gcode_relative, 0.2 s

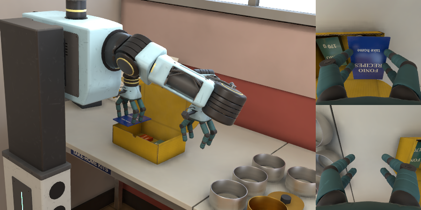R 358 -272 915, 0 0 -100, 1 100 0, 58, tips 19 -37 131, 19 37 131, -19 37 131, -19 -37 131. L 370 67 896, 0 0 -100, 6 100 0, 66, tips 19 42 131, 19 -41 131, -19 -41 131, -19 41 131. Base. Camera -744 -1010 1520, 72 60 -35, 66 -75 6

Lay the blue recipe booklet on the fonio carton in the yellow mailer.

T1 G91 G1 X0.1 Y-0.4 Z-0.2 A0.0 B0.0 C0.0 S58.1
T2 G91 G1 X2.9 Y-46.0 Z-0.1 A0.1 B-0.1 C0.7 S51.3
